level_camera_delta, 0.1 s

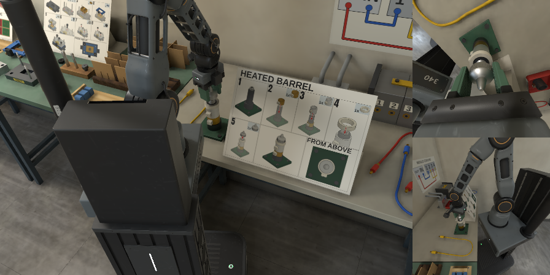R -60 784 1047, 1 100 0, 72 -1 70, 43. Base. Camera 1769, -7 69 72, 100 10 0

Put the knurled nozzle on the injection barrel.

R499510500499500500486 B500500500
